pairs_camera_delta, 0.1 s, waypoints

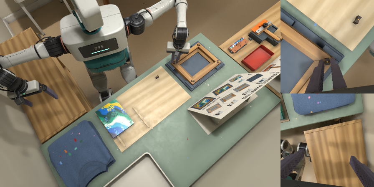R -523 36 900, 5 37 93, -96 29 -6, 128. L 229 -216 1112, 5 37 93, -99 -9 9, 18. Base. Camera 1027, -5 -37 -93

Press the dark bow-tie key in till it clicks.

R: position x=+0 y=+0 z=+0 | L: position x=+0 y=+1 z=+4 rotation rx=-0.4 ry=+0.2 rz=-0.1 grip=-14 | base forward=+0 left=+0 turn_left=+0.0
